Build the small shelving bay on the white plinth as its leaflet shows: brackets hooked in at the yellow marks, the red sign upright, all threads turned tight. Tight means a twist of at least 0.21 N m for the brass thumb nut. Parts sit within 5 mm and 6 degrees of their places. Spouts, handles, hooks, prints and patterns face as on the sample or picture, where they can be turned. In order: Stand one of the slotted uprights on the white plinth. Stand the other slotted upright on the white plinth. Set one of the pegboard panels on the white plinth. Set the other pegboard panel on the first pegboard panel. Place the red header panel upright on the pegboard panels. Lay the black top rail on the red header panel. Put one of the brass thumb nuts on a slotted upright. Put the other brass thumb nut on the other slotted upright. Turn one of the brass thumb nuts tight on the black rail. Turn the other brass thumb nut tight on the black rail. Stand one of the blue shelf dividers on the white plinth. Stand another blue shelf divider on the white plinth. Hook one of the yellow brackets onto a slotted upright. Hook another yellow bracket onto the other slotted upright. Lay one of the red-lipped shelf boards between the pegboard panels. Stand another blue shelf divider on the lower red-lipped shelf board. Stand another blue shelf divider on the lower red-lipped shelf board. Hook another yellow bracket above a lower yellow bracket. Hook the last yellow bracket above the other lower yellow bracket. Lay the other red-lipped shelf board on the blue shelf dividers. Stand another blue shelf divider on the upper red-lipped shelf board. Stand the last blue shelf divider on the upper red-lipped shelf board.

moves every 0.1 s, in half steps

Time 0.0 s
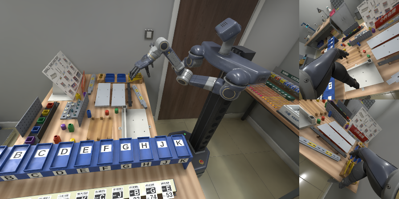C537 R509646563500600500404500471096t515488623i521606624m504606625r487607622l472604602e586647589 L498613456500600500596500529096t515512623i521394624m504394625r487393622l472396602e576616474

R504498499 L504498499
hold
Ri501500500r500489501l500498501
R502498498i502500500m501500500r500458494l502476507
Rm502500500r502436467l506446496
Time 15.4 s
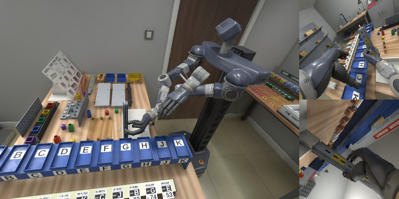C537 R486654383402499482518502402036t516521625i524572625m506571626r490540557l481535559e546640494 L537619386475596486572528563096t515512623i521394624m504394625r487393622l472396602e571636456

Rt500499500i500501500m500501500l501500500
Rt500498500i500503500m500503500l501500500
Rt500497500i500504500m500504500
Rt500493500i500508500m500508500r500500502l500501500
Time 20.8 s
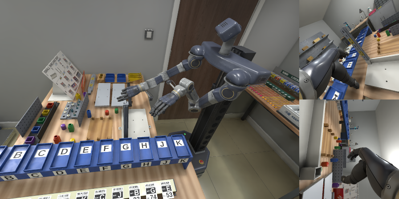C537 R467661460423561518457471414067t515506624i524587625m506588625r490540566l479539560e549656541 L528642405466589470568545557096t515512623i521394624m504394625r487393622l472396602e605667461

R461504581484520473500e500490529 L489534529495502503500
R461504579485520475500e497488525 L491534528495502503500
R463504579485522475500e496488521 L491534528495500503500
R466504574484522473500e493486518 L489534529493500504500
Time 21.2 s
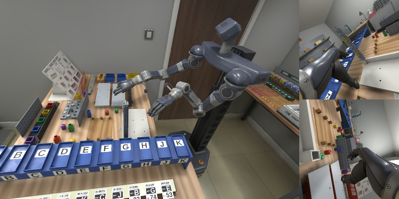C537 R459663477440578520438472426067t515506624i524587625m506588625r490540566l479539560e548654547 L526650412464587466568549555096t515512623i521394624m504394625r487393622l472396602e615673456

R467504570484522473500e491482514 L489532529493500504500
R467504568485522475500e488480513 L491532528495500503500
R470504563485520477500 L491532526495500505500
R473502557485518478500 L493530524495500503500
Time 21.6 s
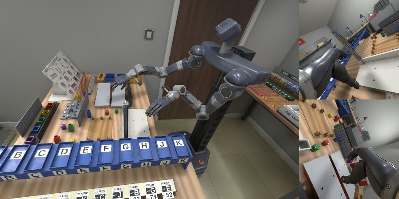C537 R453665492460590518423477440067t515506624i524587625m506588625r490540566l479539560e546650550 L523657418461584462566554552096t515512623i521394624m504394625r487393622l472396602e622677452

R480502543488514482500 L493522518496500503500
R487500527493510487500 L496514511498500502500
R495498513 L501506506
L502502502
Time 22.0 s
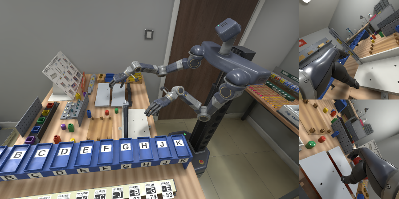C537 R450666497468593516418481446067t515506624i524587625m506588625r490540566l479539560e545647550 L522660420460583461565555552096t515512623i521394624m504394625r487393622l472396602e624678450

R504500499500500500500
hold
hold
B505495500
B513487499
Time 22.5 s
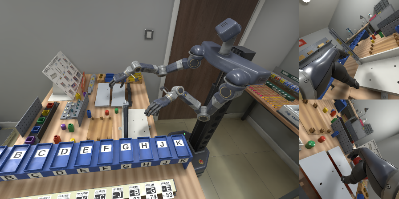C537 R449665497468593516418481446067t515506624i524587625m506588625r490540566l479539560e544647551 L521659420460583461565556552096t515512623i521394624m504394625r487393622l472396602e623678450

B523478499
B531471498
B538465498
B543460498
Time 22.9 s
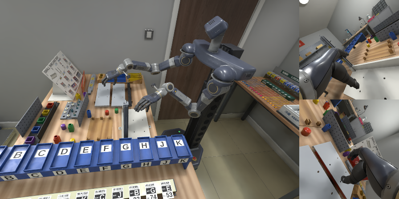C537 R431666508468593516418481446067t515506624i524587625m506588625r490540566l479539560e529647559 L502660430460583461566555551096t515512623i521394624m504394625r487393622l472396602e607677458

B545457498
B545457498
B544459498
R504496499 B540462498
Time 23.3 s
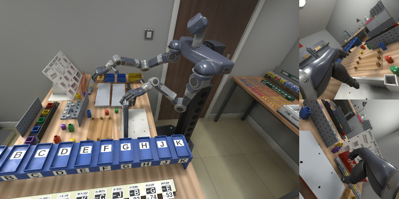C537 R407666521468593516417481447067t515506624i524587625m506588625r490540566l479539560e505647572 L477660444460583461566555551096t515512623i521394624m504394625r487393622l472396602e583677471

B534467498
B527474498
B519483499
B510492500
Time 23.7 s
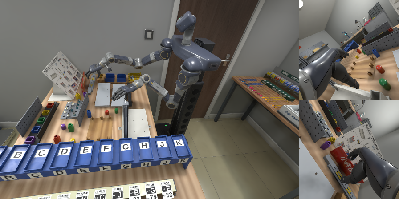C537 R394666529469594516417481447067t515506624i524587625m506588625r490540566l479539560e490647580 L464660451460583461566555550096t515512623i521394624m504394625r487393622l472396602e568678478

L507498494
hold
hold
hold
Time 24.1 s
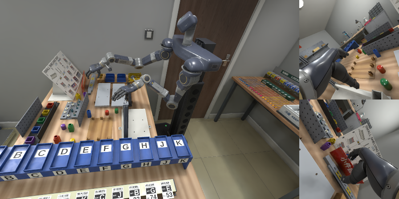C537 R395665528468593517417481447067t515506624i524587625m506588625r490540566l479539560e489647580 L465660450460583462566555551096t515512623i521394624m504394625r487393622l472396602e567678479

hold
hold
hold
hold
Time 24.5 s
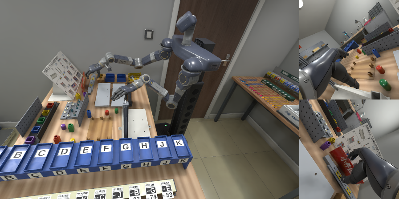C537 R394666529468593516417481447067t515506624i524587625m506588625r490540566l479539560e489647580 L464660451460583461566555551096t515512623i521394624m504394625r487393622l472396602e567677479

hold
R502498500
R497500503497504497500
R492500510492506493500
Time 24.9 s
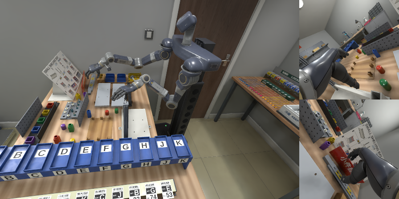C537 R393666529470594515416482449067t515506624i524587625m506588625r490540566l479539560e489647580 L464660451460583461566555551096t515512623i521394624m504394625r487393622l472396602e567678479

R490502531490512490500
R489504554487518487500
R486512565486520485500
R480520568486522485500
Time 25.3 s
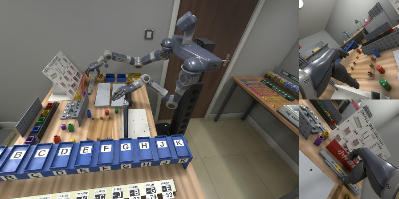C537 R390669541482598509408487462067t515506624i524587625m506588625r490540566l479539560e489646581 L464660451460583461566555551096t515512623i521394624m504394625r487393622l472396602e567678479

R472528559484524485500
R466534550484522485500
R465536536487518488500
R471536525492516492500
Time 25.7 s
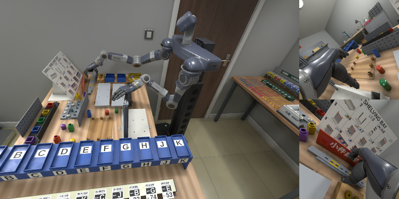C537 R383677551494600500403494478067t515506624i524587625m506588625r490540566l479539560e486642579 L464660451460583461566555551096t515512623i521394624m504394625r487393622l472396602e567678479

R482530512495510495500
R495524505
R500512500
hold
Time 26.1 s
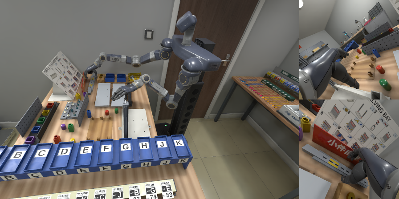C537 R381681552495600499402495481067t515506624i524587625m506588625r490540566l479539560e484641577 L464660451460583461566555551096t515512623i521394624m504394625r487393622l472396602e567678479

hold
R504498499
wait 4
R503496497
hold
hold
R503498497
hold
hold
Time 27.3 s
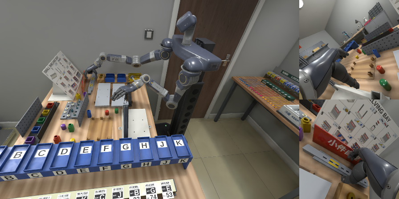C537 R381681552495600499402495481067t515506624i524587625m506588625r490540566l479539560e484641577 L464660451460583461566555551096t515512623i521394624m504394625r487393622l472396602e567678479

R504516499
R504534501500502500500
R503544503
R502542502
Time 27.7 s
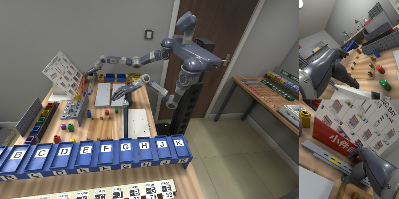C537 R381689552495600499402495482067t515506624i524587625m506588625r490540566l479539560e485643576 L464660451460583461566555551096t515512623i521394624m504394625r487393622l472396602e567678479

R504536499
R504532499
R504528499e499500496
R502524500
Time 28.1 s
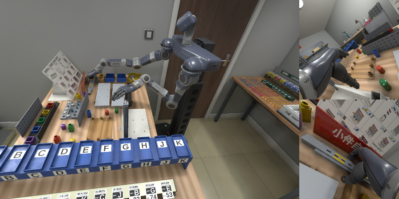C537 R382696552495600499402495482067t515506624i524587625m506588625r490540566l479539560e486645575 L464660451460583461566555551096t515512623i521394624m504394625r487393622l472396602e567677479

R502512500500502502500
R503502497
hold
hold
Rt500505500i500495500m500496500
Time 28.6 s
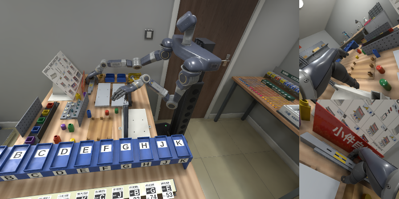C537 R381698552495600499402494482067t515506624i524587625m506588625r490540566l479539560e486645575 L464660451460583461566555551096t515512623i521394624m504394625r487393622l472396602e567677479

Rm500495500
Rt500505500i500495500m500495500
Rt500505500i500495500m500495500
Rt499505500i500495500m500495500
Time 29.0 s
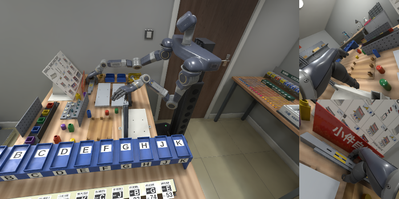C537 R381698552495600499402494482054t515512624i524581625m506582625r490540566l479539560e486645575 L464660451460583461566555551096t515512623i521394624m504394625r487393622l472396602e567677479

Ri501500500m500495500
Rt500504500i500501500m500501500
Rt500504500i500502500
Rt500504500
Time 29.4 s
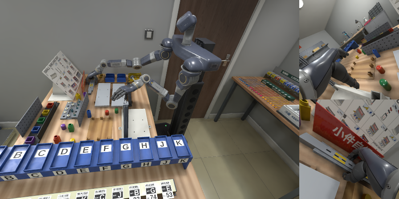C537 R381697552495600499402494482049t515517624i524581625m506581625r490540566l479539560e486645575 L464660451460583461566555551096t515512623i521394624m504394625r487393622l472396602e567677479

Rt500504500
Rt500504500
hold
Rt500503500
Rt500503500
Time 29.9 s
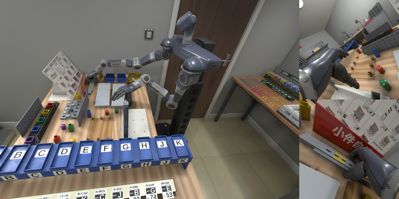C537 R381698552495600499402494482045t515522624i524581625m506582625r490540566l479539560e486645575 L464660451460583461566555551096t515512623i521394624m504394625r487393622l472396602e567677479

Rt500503500
Rt500503500
Rt500503500
hold
Ri500498500m500498500l500501499
Rt501512497i499492500m500493499r500501498l500501498
Rt502524492i499486498m500487497r500500497l501500497
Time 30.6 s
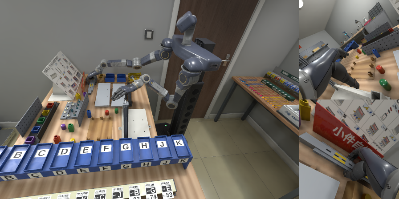C537 R382698552495600499402495482039t515526624i524579625m506580625r490540566l478539559e486645575 L464660451460583461566555551096t515512623i521394624m504394625r487393622l472396602e567677479

Rt503532487i499483497m500484496l501500497
R502498500r500500497
R496498499503500493500t503531488i498482497m500483496r500500497l501500497
R493498497502500489500m499482495
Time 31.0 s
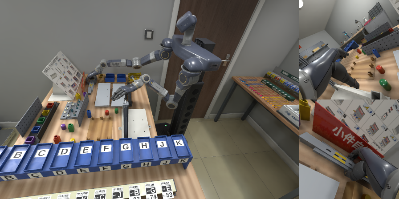C537 R381697552497600500402497482035t516528623i524578625m506579625r490540562l479539556e485643574 L464660451460583461566555551096t515512623i521394624m504394625r487393622l472396602e567677479

R495498497501500494500m499483495r500500497l500500498
Rr500501497l500500498
hold
Rt503532487r500501498l500501498
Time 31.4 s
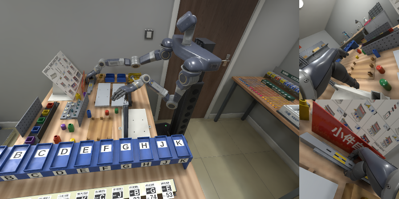C537 R380697552499600500402499482035t515528624i523578625m506578625r490540558l479539553e482640571 L464660451460583461566555551096t515512623i521394624m504394625r487393622l472396602e567677479

Rl502498503
Rl502499503
hold
Rl502498503
hold
Rl502498503
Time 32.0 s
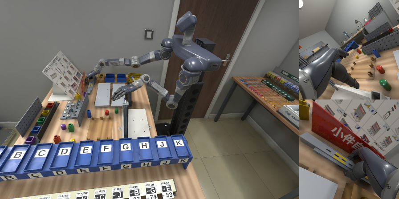C537 R380697552499600500402499482035t515528624i523578625m506578625r490541558l481536558e483641571 L464660451460583461566555551096t515512623i521394624m504394625r487393622l472396602e567677479

hold
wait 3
R503488497
R503472497
R502448498
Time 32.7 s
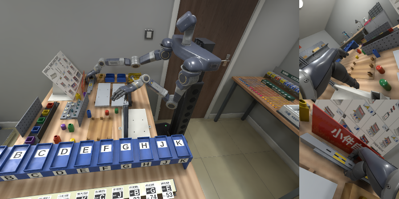C537 R380695552500600500402500482035t515528624i523578625m506578625r490541558l481536558e483641572 L464660451460583461566555551096t515512623i521394624m504394625r487393622l472396602e567677479

R502430500
R504416499
R504412499
R503410497
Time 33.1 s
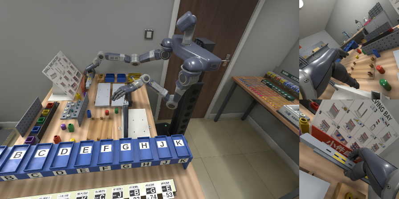C537 R380678552499600500402499482035t515528624i523578625m506578625r490541558l481536558e482637575 L464660451460583461566555551096t515512623i521394624m504394625r487393622l472396602e567677479

R505412495500498502500
R513420475506492507500e496482511
R524432452511486514500e505500513
R531444438514482519500e508512508
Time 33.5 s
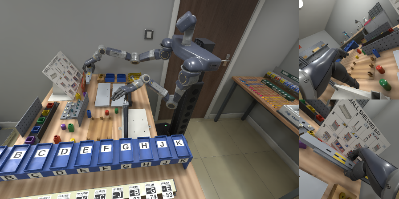C537 R383662545492600505403493475035t515528624i523578625m506578625r490541558l481536558e481634578 L464660451460583461566555551096t515512623i521394624m504394625r487393622l472396602e567678479

R533452435517480521500e509516504
R531460436517478523500e507514503
R530462440517478523500
R528464449517478523500
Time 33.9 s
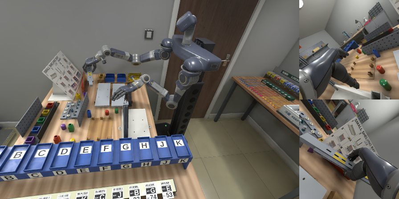C537 R388654533473595515411482458035t515528624i523578625m506578625r490541558l481536558e483638579 L464660451460583461566555551096t515512623i521394624m504394625r487393622l472396602e567678479

R527466453517478523500
R525468458515478521500
R524472462515478521500
R520476469517480521500
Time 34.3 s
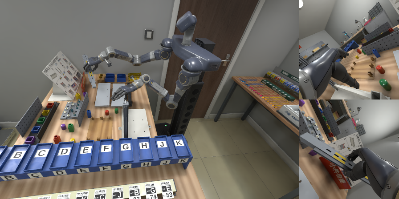C537 R392648524455587520423474442035t516528624i523578625m506578625r490541558l481536558e485640580 L464660451460583461566555551096t515512623i521394624m504394625r487393622l472396602e567678479

R517480476514480519500
R515484482512484516500
R510488490506490511500
R507492494503496505500
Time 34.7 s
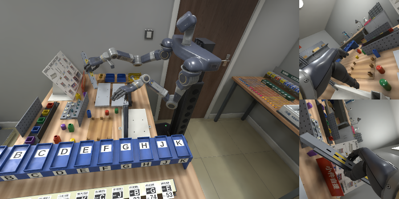C537 R394645521444580522432471432035t516528624i523578625m506578625r490541558l481536558e486642582 L464660451460583461566555551096t515512623i521394624m504394625r487393622l472396602e567678479

hold
hold
hold
B497501501
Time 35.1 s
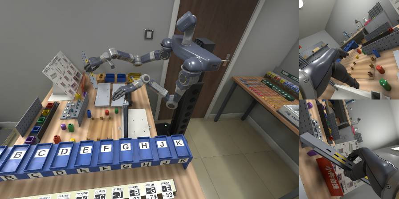C537 R394645521444580522432471432035t516528624i523578625m506578625r490541558l481536558e486642582 L464660451460583461566555551096t515512623i521394624m504394625r487393622l472396602e567678479

B488503506
B475507512
B462510518
B451513522
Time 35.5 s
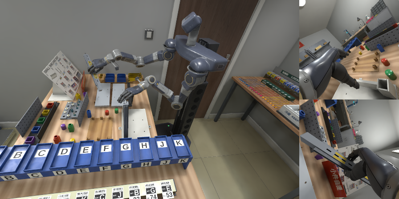C537 R406645514444580520435472430035t516528624i523578625m506578625r490541558l481536558e494642579 L479660446462583460564555553096t515512623i521394624m504394625r487393622l472396602e578678478

B444514525
B441515527
B442514528
B445514526
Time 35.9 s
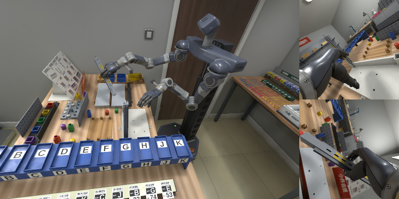C537 R434645501442580515441471425035t516528624i523578625m506578625r490541558l481536558e515642573 L512660439465583457559555558096t515512623i521394624m504394625r487393622l472396602e607678479

B451512523
B460510519
B471508514
B484505508
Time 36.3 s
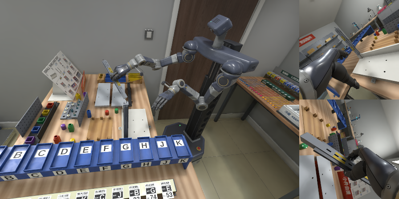C537 R452644493441580512445471422035t516528624i523578625m506578625r490541558l481536558e530642569 L533659436467583455556556561096t515512623i521394624m504394625r487393622l472396602e627677482

hold
hold
hold
hold
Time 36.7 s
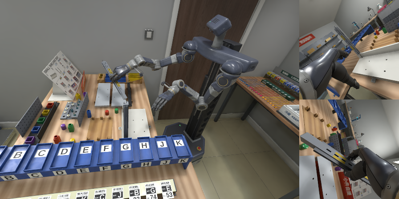C537 R450646493442580512445472421035t516528624i523578625m506578625r490541558l481536558e531642569 L532660436468583455556555562096t515512623i521394624m504394625r487393622l472396602e628677482

hold
hold
hold
hold
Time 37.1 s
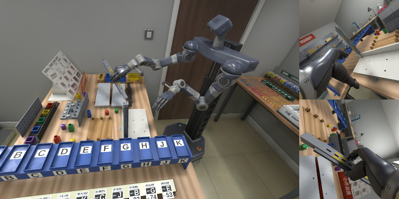C537 R451645493441580512445471422035t516528624i523578625m506578625r490541558l481536558e531642569 L533660436467583455556555561096t515512623i521394624m504394625r487393622l472396602e629678482

hold
hold
R508492498502496506500
R510490494506492512500
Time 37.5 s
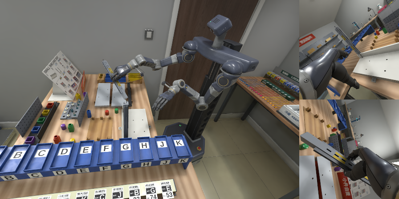C537 R451645493439578512447471420035t516528624i523578625m506578625r490541558l481536558e531642570 L533660436467583455556555562096t515512623i521394624m504394625r487393622l472396602e629678482

R512488488511486518500
R515486481513480524500
R517484479515478527500
R519480477515480527500
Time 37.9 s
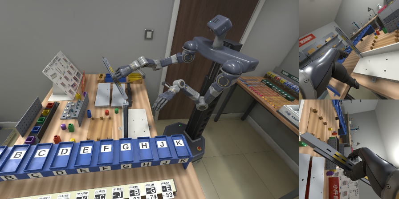C537 R453642489425565509465472411035t516528624i523578625m506578625r490541558l481536558e533643572 L533660436467583455556555561096t515512623i521394624m504394625r487393622l472396602e629678482

R523476473515480527500
R525474471515478527500
R527474469513478530500
R529474467513480530500
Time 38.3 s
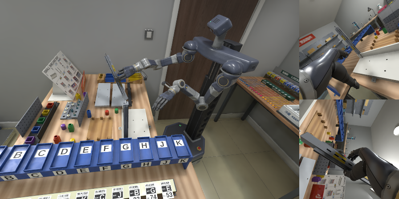C537 R458636482412547502485477404035t516528624i523578625m506578625r490541558l481536558e533643574 L533660436467583455556555562096t515512623i521394624m504394625r487393622l472396602e629678482

R533476463515480529500
R533476461515480529500
R534482459513482530500e496494498
R536490459513482530500
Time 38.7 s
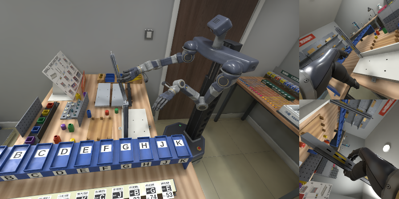C537 R464632473404526493503486401035t516528624i523578625m506578625r490541558l481536558e533642574 L533660436467583455556555562096t515512623i521394624m504394625r487393622l472396602e629678482

R540500458515482529500
R541512460515484529500
R535526467513486528500
R531534473509488524500
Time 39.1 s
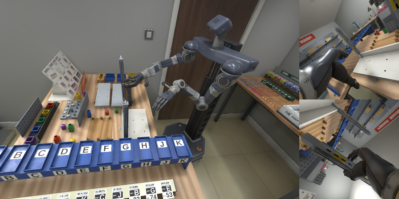C537 R471635465402507484516499401035t516528624i523578625m506578625r490541558l481536558e535646572 L533660436467583455556555562096t515512623i521394624m504394625r487393622l472396602e629678482

R521534483507492516500
R512528492504496508500
R504514498
R504502498
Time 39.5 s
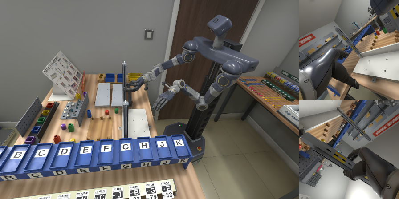C537 R473640463402502481519502402035t516528624i523578625m506578625r490541558l481536558e538652571 L533660436467583455556555562096t515512623i521394624m504394625r487393622l472396602e629678482

hold
hold
hold
R504504502
R504512502502500498500
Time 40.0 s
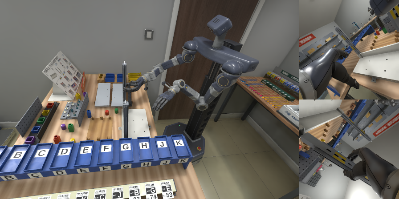C537 R473641463402502481519502402035t516528624i523578625m506578625r490541558l481536558e539652571 L533660436467583455556555562096t515512623i521394624m504394625r487393622l472396602e629678482

R504514502
R502512502
R502512500
R504510500
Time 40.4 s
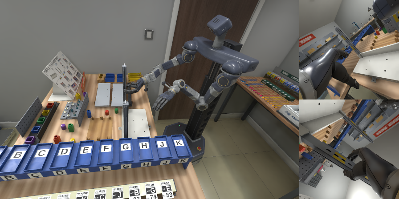C537 R473644463402503481519503402035t516528624i523578625m506577625r490541558l481536558e540654571 L533660436467583455556555562096t515512623i521394624m504394625r487393622l472396602e629678482

R504506500
hold
hold
hold
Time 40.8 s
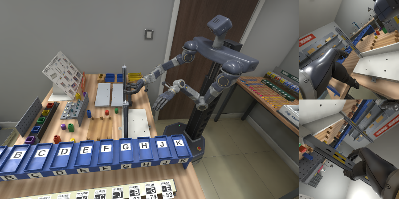C537 R473645463402503481519503402035t516528624i523578625m506577625r490541558l481536558e541655571 L533660436467583455556555562096t515512623i521394624m504394625r487393622l472396602e629678482

R504510500
R504526500
R502532500
R502526500
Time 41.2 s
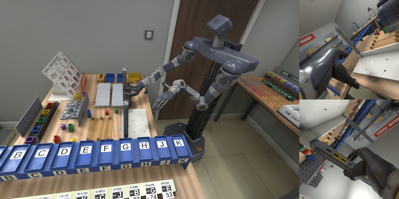C537 R473651463402503481519503402035t516528624i523578625m506578625r490541558l481536558e544658570 L533660436467583455556555562096t515512623i521394624m504394625r487393622l472396602e629678482

R504520500
R504514498
R504506500
hold
